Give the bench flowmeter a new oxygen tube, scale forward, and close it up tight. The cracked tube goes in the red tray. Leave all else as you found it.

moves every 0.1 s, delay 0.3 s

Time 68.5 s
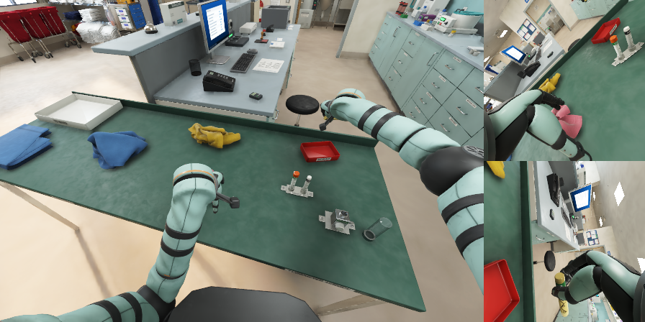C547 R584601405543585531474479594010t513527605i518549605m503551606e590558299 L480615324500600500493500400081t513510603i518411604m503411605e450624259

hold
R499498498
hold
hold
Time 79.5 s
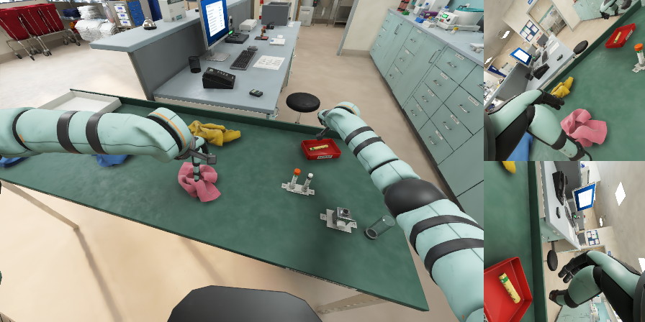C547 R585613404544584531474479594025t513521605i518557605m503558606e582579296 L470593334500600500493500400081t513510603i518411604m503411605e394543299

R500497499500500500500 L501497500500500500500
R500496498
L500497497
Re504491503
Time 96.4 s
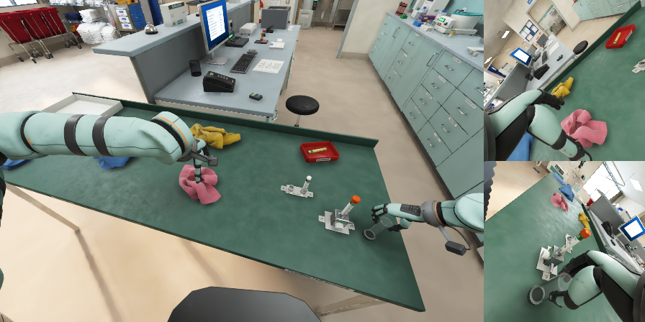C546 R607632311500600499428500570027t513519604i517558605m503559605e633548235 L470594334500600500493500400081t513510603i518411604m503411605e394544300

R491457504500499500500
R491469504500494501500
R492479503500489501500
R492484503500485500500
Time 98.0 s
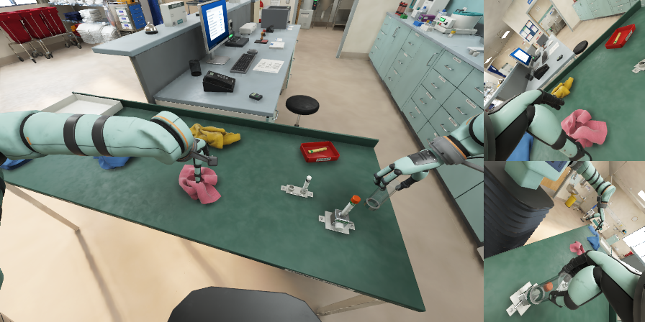C546 R592594319500600500400500502027t513519604i517558605m503559605e630547252 L470594334500600500493500400081t513510603i518411604m503411605e394543300

R487490505500483500500
R491497503500487500500
R494504501500492500500
R496503500
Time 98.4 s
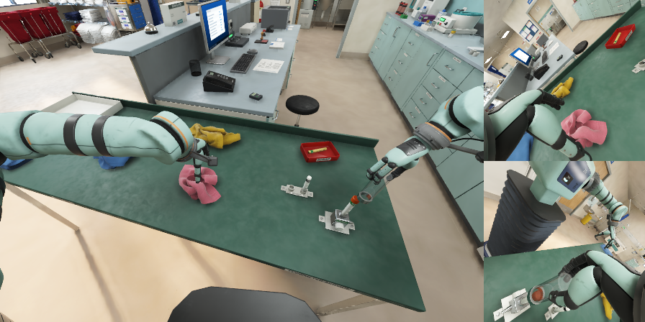C546 R586590321500600500403500475027t513519604i517558605m503559605e627550262 L470594334500600500493500400081t513510603i518411604m503411605e394543300

hold
hold
R501506499
R502515499500498500500
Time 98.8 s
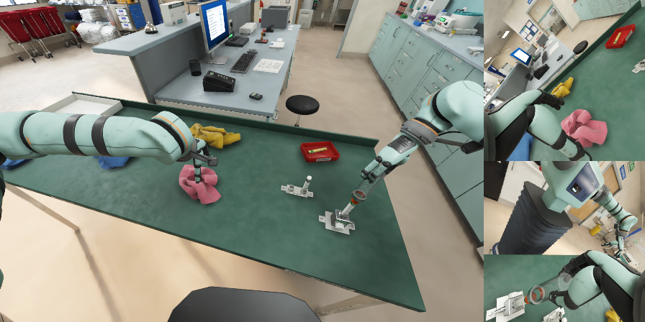C546 R584591322500600500406500465027t513519604i517558605m503559605e625551264 L470594334500600500493500400081t513510603i518411604m503411605e394543300

R501521499500492500500
R500525499501486499500
R499527499501483499500
R499526499500482500500
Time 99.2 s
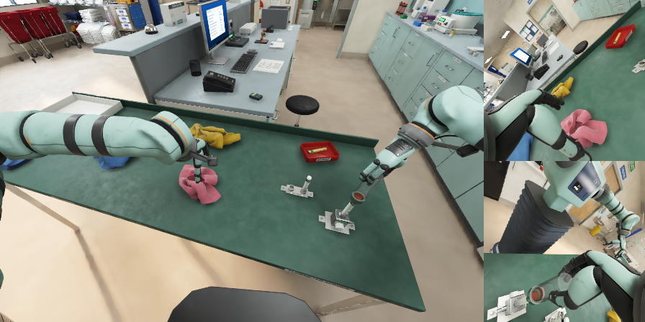C546 R585596323500600500408500462027t513519604i517558605m503559605e625554266 L470594334500600500493500400081t513510603i518411604m503411605e394543300

R499525499500482500500
R499524499500484500500
R499519498500489499500t500518495i500487497
R499512498501494499500
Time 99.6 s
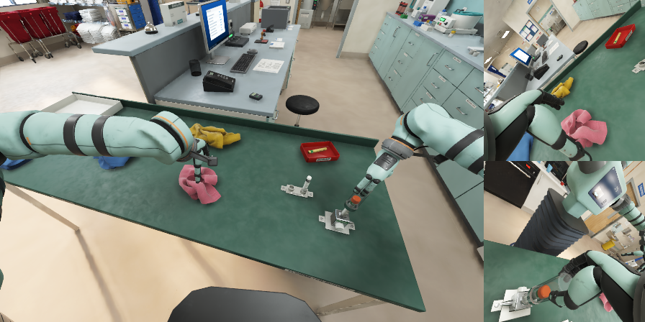C546 R585609323500600500421500439027t513519604i517558605m503559605e621561271 L470594334500600500493500400081t513510603i518411604m503411605e394543300

R499508499
R499507499500500500500
hold
hold
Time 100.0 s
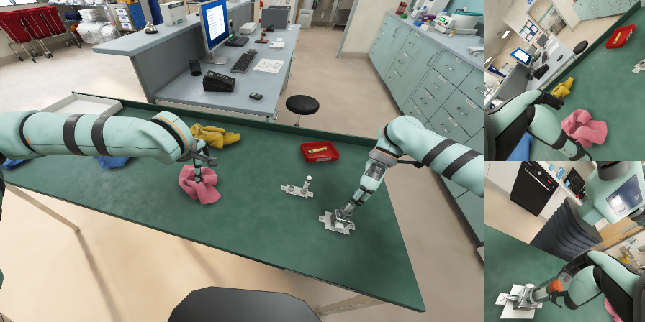C547 R585617322500600500430500428027t512519604i518558606m503559605e619566272 L470594334500600500493500400081t513510603i518411604m503411605e394543300

R499499500
hold
R499499499500504500500
R499499499500523500500
R499499499500544500500t503518495
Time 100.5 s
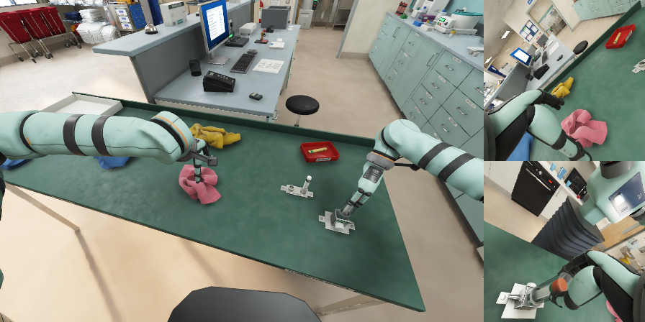C546 R585619323500600500430500428027t512519604i518558606m503559605e619566273 L470594334500600500493500400081t513510603i518411604m503411605e394543300

R500499499501553500500
R500499499501554500500e520490461
R500499500500555500500
R501499500500555500500
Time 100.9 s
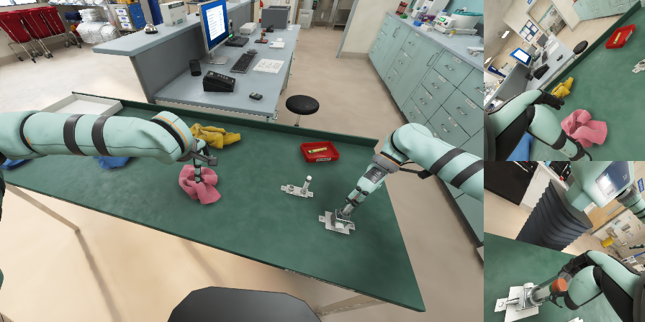C546 R585619322500600499406500466027t512519604i518558606m504559605e625566262 L470594334500600500493500400081t513510603i518411604m503411605e394543300

R502500500501555499500
R502500499501555499500
R501500498501551500500
R501500498501546501500
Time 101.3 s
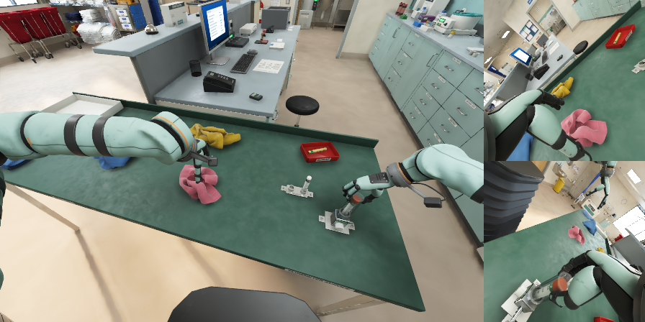C546 R585619323501600499407501538027t513520604i518558606m504559605e631561250 L470594335500600500493500400081t513510603i518411604m503411605e394544300

R501500498500548501500e500515497
R501500499500552500500
R502499499501555499500
R502499498501555499500t502516496m500493498
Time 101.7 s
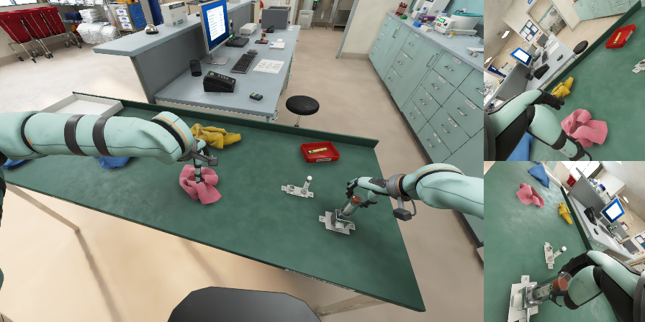C546 R585619323500600499468501595027t513520604i518559606m503560605e633555243 L470594334500600500493500400081t513510603i518411604m503411605e395544300

R501499498501540499500t500508498i499493498m500497499
R501499499500517499500t499500500i500499500m500501500
R501499498500504499500t499499500i500501500
R500499498t499499500i500502500m500502500
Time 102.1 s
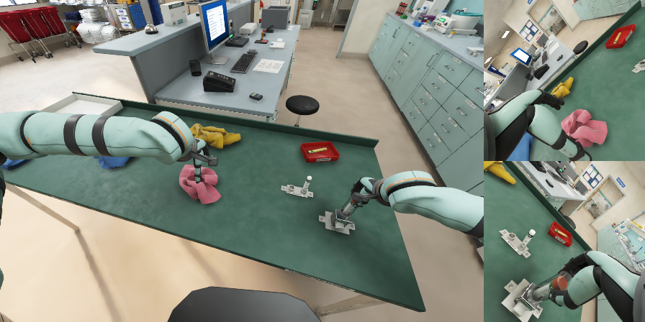C546 R585619323499600500546501589027t514520604i519559606m503560605e629567252 L470594334500600500493500400081t513510603i518411604m503411605e395543300

R499499499500486499500t499499500i500502500m500503500
R499499499499463500500t499497500i500503500m500504500
R499499498499449500500t499494500i499507499m500505500
R500499498500445500500t499496500i499505499m500502500
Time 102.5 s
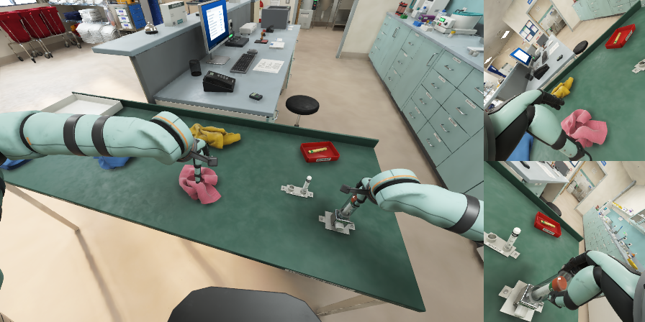C546 R584619323499600500550500587031t514518604i519561606m503561605e629567251 L470594334500600500493500400081t513510603i518411604m503411605e394543300

R500498499500447501500i499503499m500501500
R500497500501450501500i500499500
R501497502501451501500i500499500
R500497502501448501500
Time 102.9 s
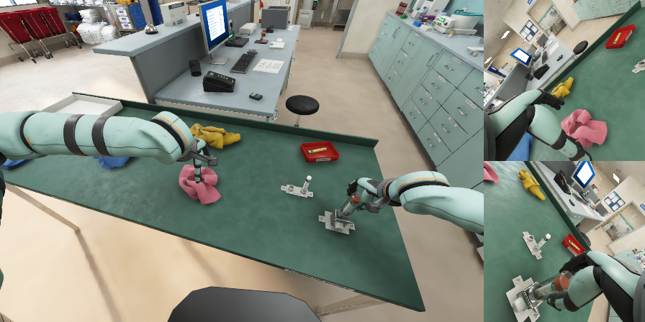C546 R584620322501600498478502598040t513513604i518567605m503566605e632556243 L470594334500600500493500400081t513510603i518411604m503411605e394544300

R499497500501446501500
R498498499500445501500
R498498499500445501500
R499498499500445500500
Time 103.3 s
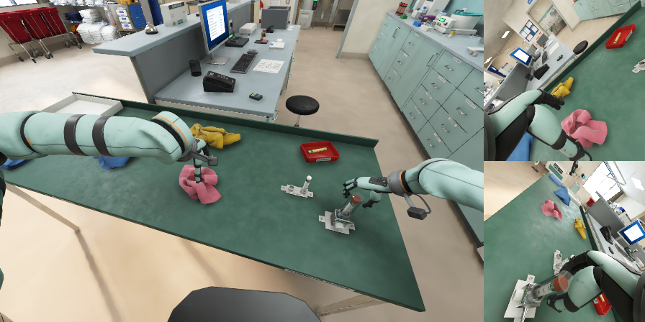C546 R585620323501600499416501554040t513513604i518566605m503566605e631559248 L470594334500600500493500400081t513510603i518411604m503411605e394544300

R499498499500446499500t500504500i500496500m500496500
R499498499500446499500t500505500i500495500m500495500
R499498499500454499500
R499498499500475498500t500501500i500496500m500495500
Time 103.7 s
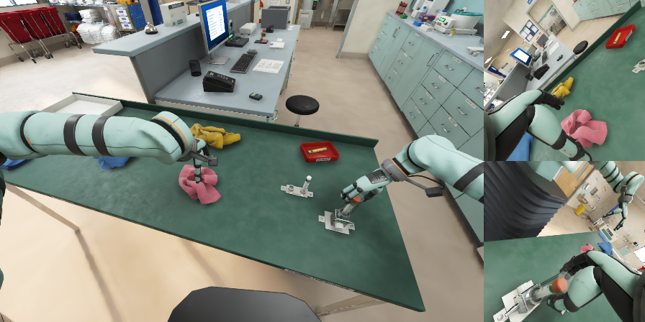C546 R584619323499600500404499474040t512513604i518566605m503566605e623567265 L470594334500600500493500400081t513510603i518411604m503411605e394543300

R500498499t500499500i500496500m500495500
Ri500496500m500495500
R500499498500509499500i500501500m500495500
R500499499500530500500t500503500i500498500m500499500
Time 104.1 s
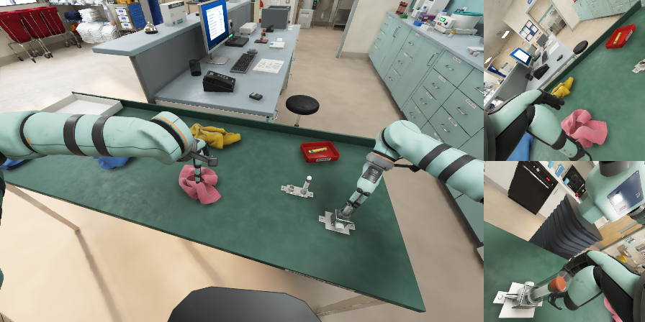C547 R584619323500600500430500428031t513516604i518560605m503559605e619567272 L470594334500600500493500400081t513510603i518411604m503411605e394543299

R500499499500547500500t501511498i500494499m500498499
R501499499500554500500t502519496i499489497m500496498
R501499499500555500500t503520495i499488496m500494497
R500498498500555500500t503520495i499487496m500493497e517483463
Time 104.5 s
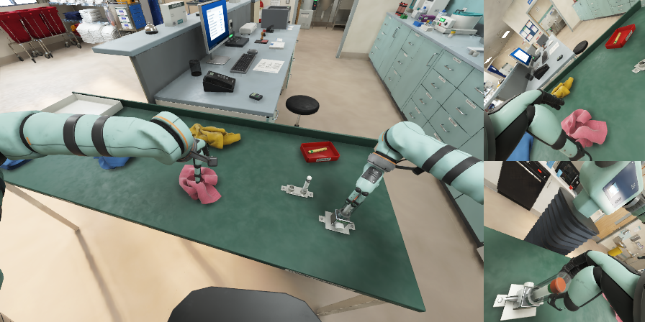C546 R584619323500600500412500453030t512516605i518559605m503557606e623567265 L470594334500600500493500400081t513510603i518411604m503411605e394543300

R499498498501555500500t504518496
R500499499501556500500
R500499498501554500500
R499498497501549500500
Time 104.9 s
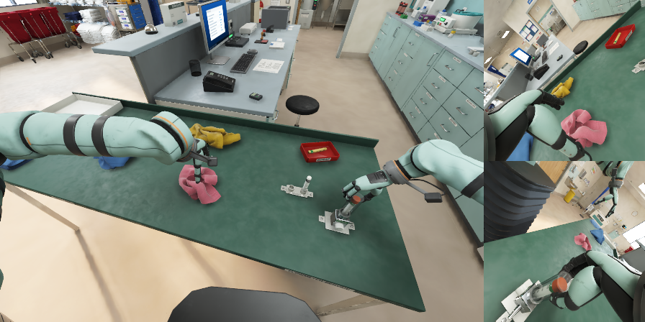C546 R584620323501600499403501523027t511519604i518558605m503557605e629563253 L470594334500600500493500400081t513510603i518411604m503411605e394543300

R498499497501546501500e501502494
R498499498501549501500e499522499
R499498498501554500500
R499498498501556500500
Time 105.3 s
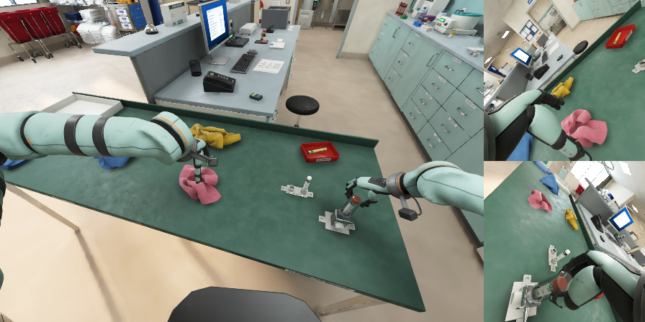C546 R585620323501600498457502590026t511519604i518559605m502557605e633554243 L470594334500600500493500400081t513510603i518411604m503411605e394544300

R498498499501553499500t503514496i499488497m501493498
R498498499501533499500t500505499i500495499m500498499
R498498499501512499500t499500500i500501500m500501500
Rt500499500m500501500
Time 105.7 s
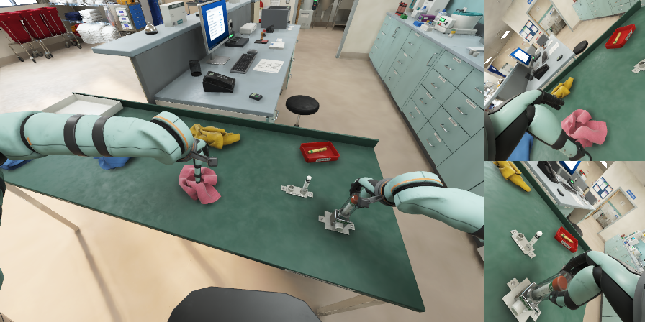C546 R584620323499600499526501597026t512519604i518559605m503557605e630564247 L470594334500600500493500400081t513510603i518411604m503411605e394544300

Rt500499500i500502500m500502500
Rt501498500i500502500m500502500
R499498499t501495500i500505500m500506500
Ri499505500m501507500
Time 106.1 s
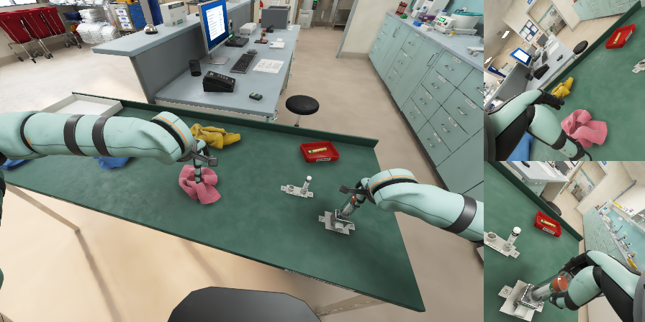C546 R584620323500600500553500585030t511518604i518561605m502559605e628569253 L470594334500600500493500400081t513510603i518411604m503411605e394544300

Ri499503500m501505500
R500498499500497500500m501502500
R500499499500479500500i500499500
R500499499500458500500
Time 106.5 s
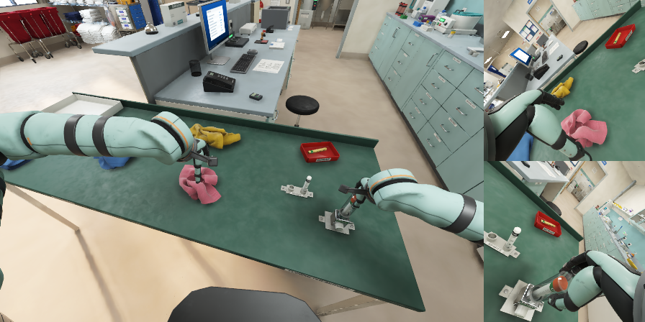C546 R584620323500600500553500585040t512514604i518566605m503565605e628569253 L470594334500600500493500400081t513510603i518411604m503411605e394544300

R499499498500447501500
R499498498500445501500
R500498499500448501500
R501498500500451501500
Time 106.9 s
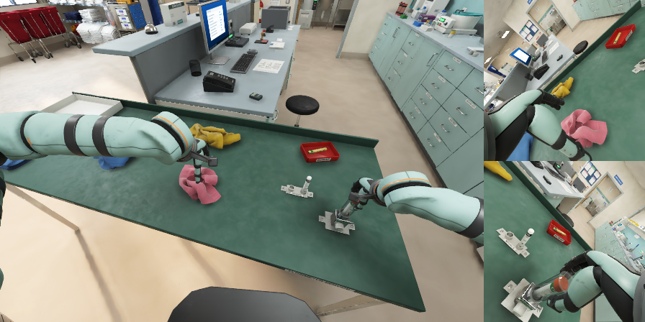C546 R584620323500600499513501599041t512513604i518566605m503566605e632561245 L470594334500600500493500400081t513510603i518411604m503411605e394544300

R501498501501451501500
R499497501501448501500
R498497500500446501500t501500500
R498497499500445501500
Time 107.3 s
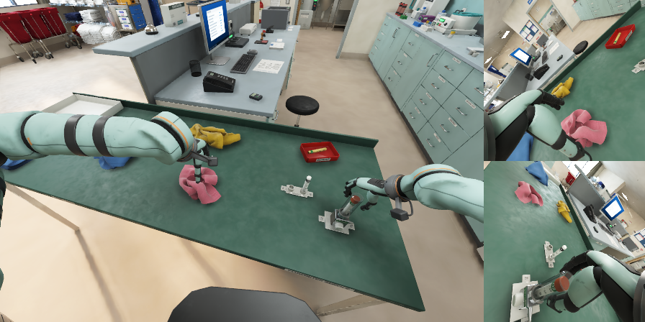C546 R585620323501600498439502579041t512513604i518565605m503566605e632556245 L470594335500600500493500400081t513510603i518411604m503411605e394544300

R499498499500445500500
R499499499500445500500t500501500
R498499499500445500500t500505500i500495500m500495500
R499498499500446499500
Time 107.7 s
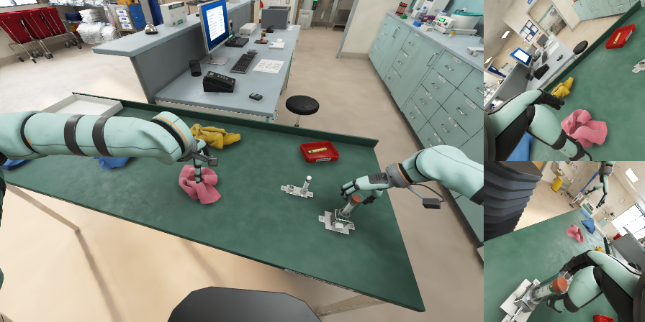C546 R584620323500600500400500509041t513513604i518565605m503566605e627565257 L470594334500600500493500400081t513510603i518411604m503411605e394544300

R500498499500460498500t500505500i500495500m500495500
R499498499500482498500t500504500i500495500m500495500
Rt500499500i500495500m500495500
Ri501500500m500495500
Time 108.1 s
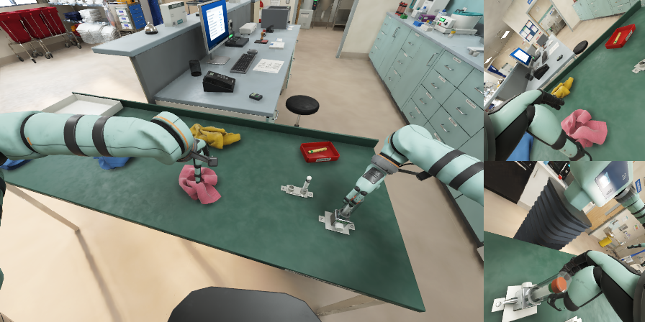C546 R584620323499600500424499435033t513516604i518561605m503562605e619567272 L470594334500600500493500400081t513510603i518411604m503411605e394543300

R500499498500515499500i500501500m500495500
R500499499500537500500t500502500i500498500m500500499
R501499499500550500500t501510499i499493499m500498499
R501499499500554500500t501518496i499488497m500497498
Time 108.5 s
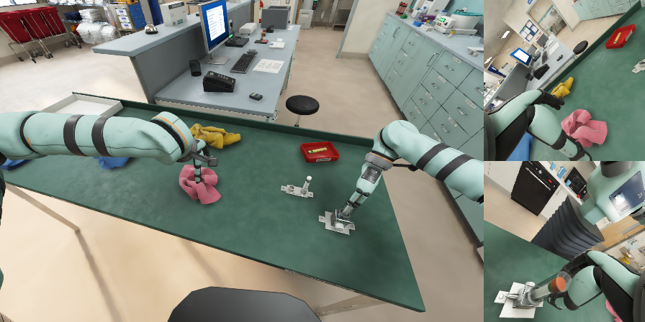C546 R584620323500600500428500431031t513515605i518559606m503557605e619567271 L470594334500600500493500400081t513510603i518411604m503411605e394544300

R500498498500555500500t502520495i499487496m500493498
R500498499501556500500e517481462
R500498499501556500500t504519495i500486496m500492498
R500499498501555500500
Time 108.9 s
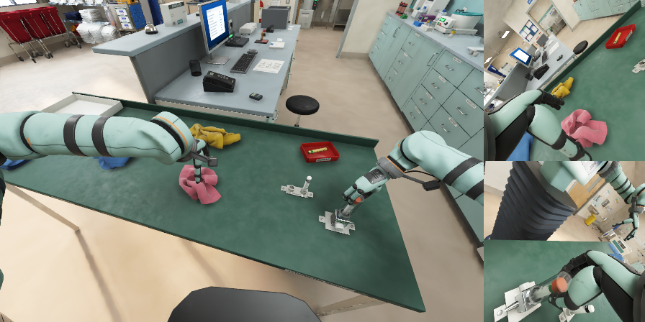C546 R584620323501600499401501488028t512517604i518558606m503557605e626567259 L470594334500600500493500400081t513510603i518411604m503411605e394544300

R500499498501552500500
R499498497500548500500
R498499497500547501500e500510496
R499499498501551500500
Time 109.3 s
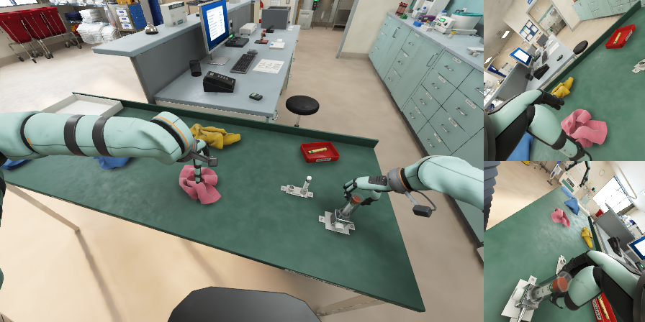C546 R585620323501600499432502573026t511519604i518558605m503557605e632555244 L470594334500600500493500400081t513510603i518411604m503411605e394544300

R499498498501555500500t506518496
R499498498501555500500
R498498498501548499500t503512497i499490497m501494498
R498497498501527499500t500503500i500498500m500499500
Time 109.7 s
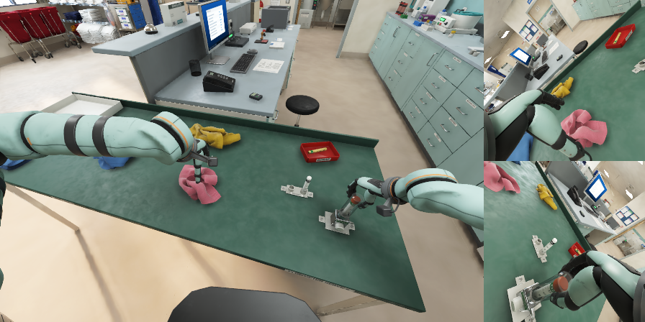C546 R584620323500600498490502599026t511519604i518558605m503557605e632558243 L470594334500600500493500400081t513510603i518411604m503411605e394543300

Rt498499500i500501500m500501500
R498498498t499499500i500501500m500502500
R498498498500493499500t500498500i500502500m500502500
R499499499500473500500t500497500i500502500m500502500
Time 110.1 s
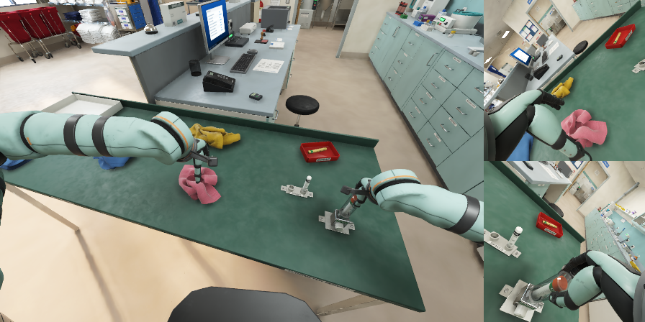C547 R585620323499600500552501585027t512518604i518559606m503557606e628568252 L470594334500600500493500400081t513510603i518411604m503411605e394543300

R499499499500454501500t501495500i500505500m500507500
R499499498500446500500i500505499m500507499
R499498498500446500500t501498500i500503499
R500498500500449501500m501501500
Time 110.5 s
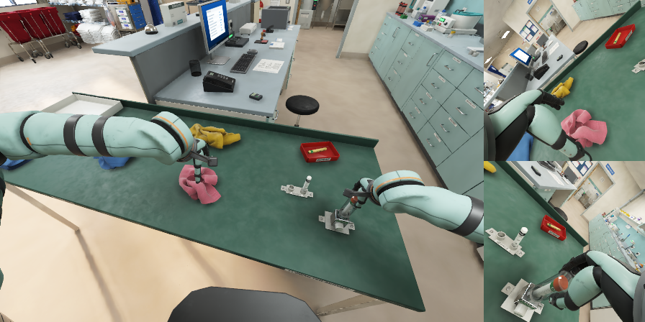C546 R584620323500600499527501596034t511516605i518562606m503561606e631563246 L470594334500600500493500400081t513510603i518411604m503411605e394544300

R501497501500452501500t501500500
R501497501501450501500e497512510
R499498501501447501500m500499500
R499498499500446501500
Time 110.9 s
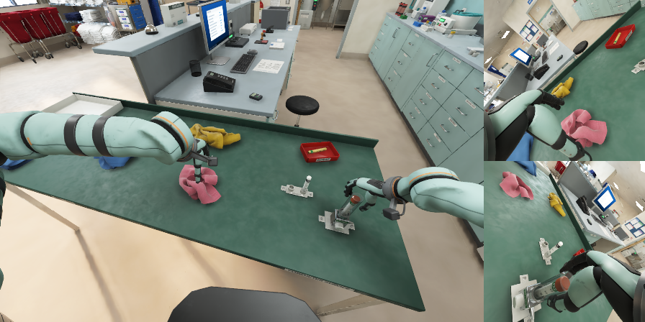C546 R584620323501600498458502591041t512513604i518566605m503567605e632555244 L470594335500600500493500400081t513510603i518411604m503411605e394544300

R498497499500445501500
R498498499500445501500
R498499499500445500500t500502500i500498500m500497500
R499498499500445499500t500505500i500495500m500494500
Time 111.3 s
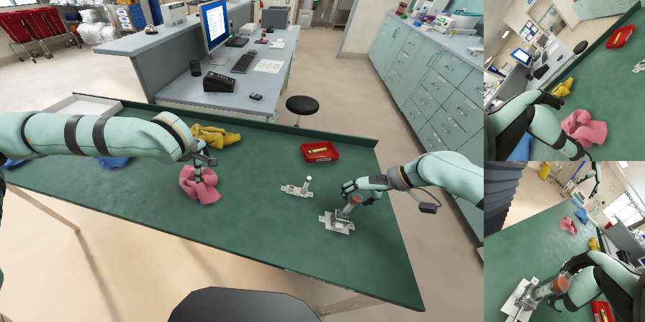C546 R584620323500600500403500524041t512513604i518566605m504566606e628565254 L470594334500600500493500400081t513510603i518411604m503411605e394544300

R499498499500448498500
R499498499500466498500t500505500i500496500m500494500
Rt500499500i500496500m500494500
R500498498500498499500t500499500i500496501m500494500
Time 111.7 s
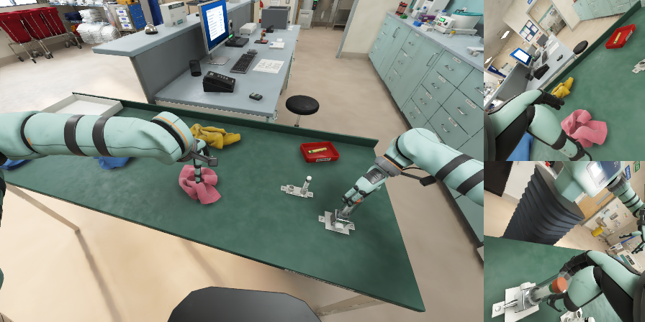C546 R584620323499600500417499444035t513515605i518563605m504562606e619568271 L470594334500600500493500400081t513510603i518411604m503411605e394544300

Rm500499500
R500498499500502499500t500505499i499499500m500498499
R500499499500521499500t501513498i499495498m500496498
R500499499500543500500t501519496i499492497m500494497
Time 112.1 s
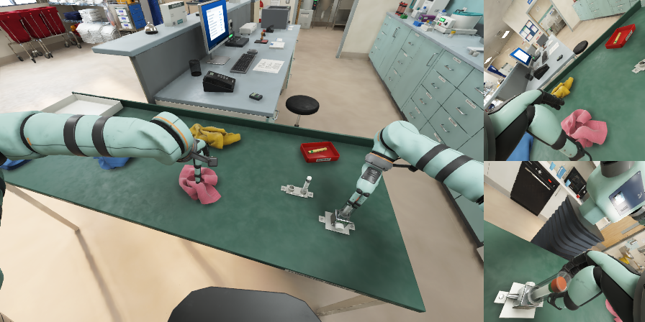C546 R584620323499600500430500429030t513515605i518559606m503557606e618568273 L470594334500600500493500400081t513510603i518411604m503411605e394544300

R500499499500552500500t502515497m500495498
R500499498500554500500t502516496i500492498m500495498
R500498498501555500500t503518495i500490497m500494498e519486461
R500498499501555500500
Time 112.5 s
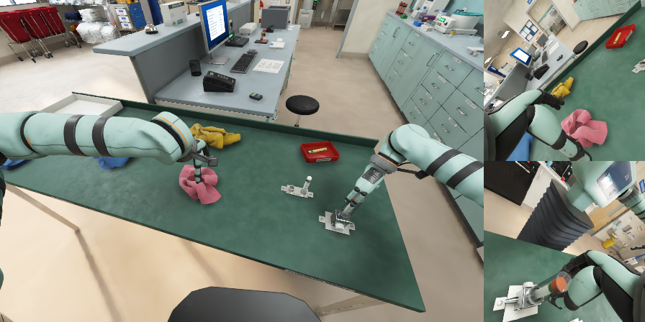C547 R584620323500600500407500464027t512518604i518559605m503556605e624568262 L470594334500600500493500400081t513510603i518411604m503411605e394544299

R500499499500555500500i499489497m501493498
R500499498500555500500
R499499497501552500500
R498499497501548500500
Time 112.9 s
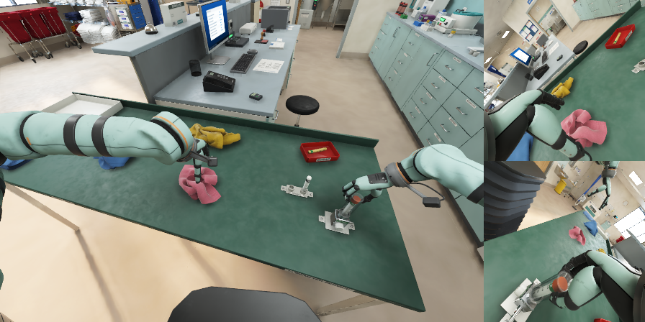C546 R585620323501600499411501546026t512519604i518559605m503557605e631560247 L470594334500600500493500400081t513510603i518411604m503411605e394543300

R498499497500549500500e499517498
R498499498501553500500
R498498498502555500500
R498498499501555500500t504515496
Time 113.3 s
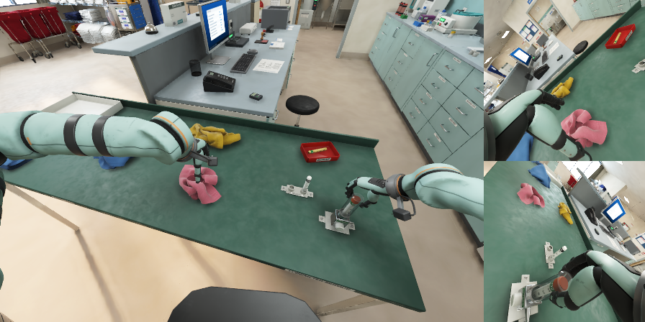C546 R585620323501600498468502595027t511519604i518559605m503557605e632557243 L470594334500600500493500400081t513510603i518411604m503411605e394543300

R498498499501541499500t502507499i500494499m500496499
Rt499500500i500499500m499500500
R498498499500504499500t499499500i500501500m500501500
Rt500499500i500502500m500502500
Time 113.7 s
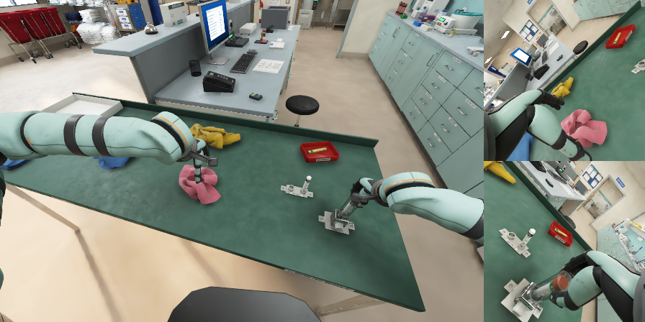C546 R584620323499600500546501589027t512519604i518560605m503557605e628569252 L470594334500600500493500400081t513510603i518411604m503411605e394544300

R499498498500485500500t501498500i500502500m501502500
R499499499499463500500t501497500i500503500m500503500
R499499499499450500500t501496500i500505500m501507499
R499498498500445501500i500503500
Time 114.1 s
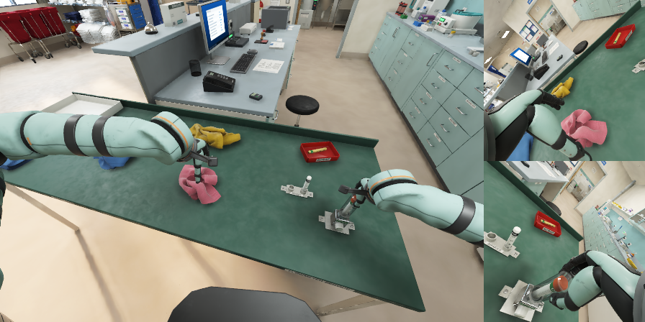C546 R584620323500600500550500586031t511518604i518562605m503560606e629569251 L470594334500600500493500400081t513510603i518411604m503411605e394544300

R500498499500447501500m500504499
R501498500501451501500m500501500
R501498501501452501500m500499500
R500498501500449501500
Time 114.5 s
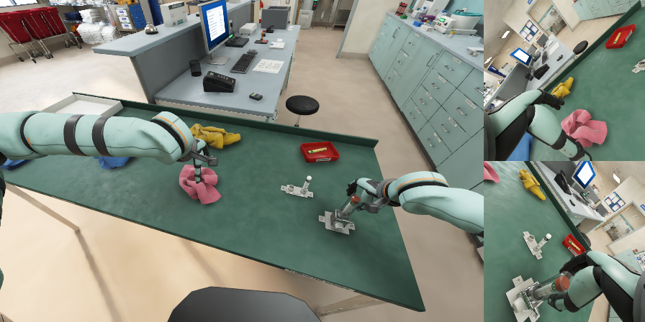C546 R584620323501600498477502597040t512514604i518566605m504566605e632557243 L470594334500600500493500400081t513510603i518411604m503411605e394544300

R499498500500446501500
R498497499500445501500
R498497498500445500500
R498498498500445500500
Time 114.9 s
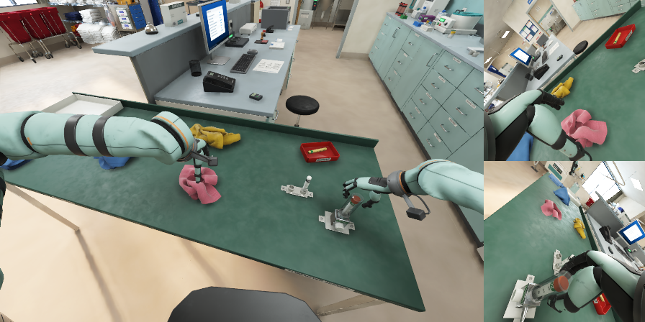C546 R585620323501600499416501555040t512513604i518566605m504566605e631561248 L470594334500600500493500400081t513510603i518411604m503411605e394544300

R499499499500445500500t501504500i500496500m500496500
R499499499500445499500i500495500
R499498499500454498500t501504500m500496500
R500498499500475498500t500504500i500495500m500496500
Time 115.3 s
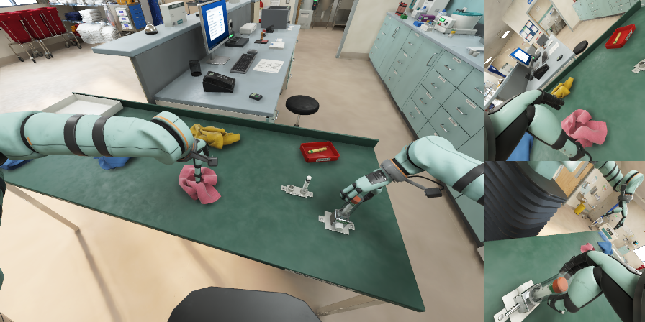C546 R584620323499600500401499485040t512513604i518566605m504566605e625567260 L470594334500600500493500400081t513510603i518411604m503411605e394544300

R500498498t500499500i500495500m500496500
R500498498i500498500m500496500
R500499498500509499500i500501500m500496500
R500499499500530499500m500496500
